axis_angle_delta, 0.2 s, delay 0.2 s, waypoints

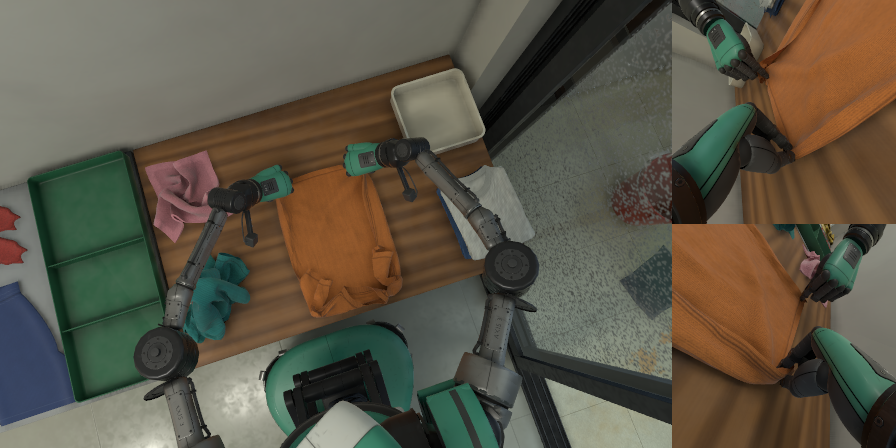R 649 -233 24, 29 -1 -96, 9 100 2, 0, tips 5 41 123, 18 51 126, 6 45 62, -10 43 56, -22 42 51. L 657 -26 27, 30 -1 -95, 1 100 -1, 0, tips 14 -37 126, 17 -51 125, 6 -45 65, -10 -42 57, -22 -41 52. Base. Camera 341 -74 1164, 16 -5 -99, -32 -95 0

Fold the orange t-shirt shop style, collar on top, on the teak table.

right position: -0.1 -0.1 -0.1; gripper: 0.1; thumb: 1.1 1.6 -0.5; index: 0.2 -1.6 -0.7; middle: 0.0 0.0 0.0; ring: 0.0 0.0 0.0; little: 0.1 -0.1 0.0
left position: 0.0 -0.1 0.0; thumb: 0.1 -1.2 -0.3; index: 0.1 0.9 -0.3; middle: 0.0 0.0 0.0; ring: 0.0 -0.1 -0.1; little: 0.0 0.0 0.0
base: 0.5 0.0 0.0
